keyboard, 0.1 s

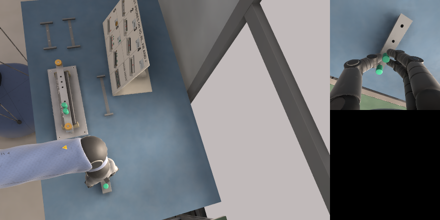R -80 1080 114, 0 100 0, 78 0 63, 9, tips 0 -18 176, 15 14 178, -15 14 178. Base. Camera 2002, 15 93 35, 99 -16 0

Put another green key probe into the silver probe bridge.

> x9 thumb 0 1 0 index 0 -1 -1 middle 0 -1 -1
